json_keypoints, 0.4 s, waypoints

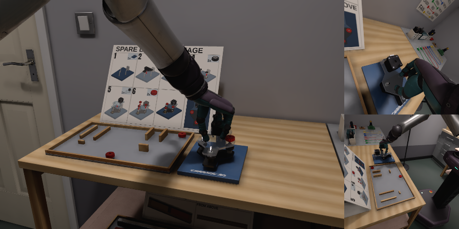R 647 -256 78, 0 0 -100, 70 -72 0, 18, tips 16 24 124, 17 69 125, 6 45 63, -10 43 57, -22 42 52. Camera -26 -503 388, 83 46 -33, 48 -88 -2
{"arm": {"points": [646.6, -255.6, 197.9, 633.5, -242.0, 77.9, 660.0, -269.4, 77.9], "thumb": [15.9, 23.9, 124.0], "index": [16.5, 69.2, 125.3], "middle": [6.3, 44.8, 63.4], "ring": [-9.9, 42.7, 57.4], "little": [-21.7, 41.7, 51.7]}}

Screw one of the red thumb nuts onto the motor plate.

{"arm": {"points": [655.1, -265.2, 196.7, 640.8, -250.4, 76.7, 669.5, -280.2, 76.8], "thumb": [15.9, 23.8, 124.1], "index": [15.1, 75.3, 126.0], "middle": [6.3, 44.9, 63.4], "ring": [-10.1, 43.0, 56.7], "little": [-21.3, 41.7, 51.7]}}
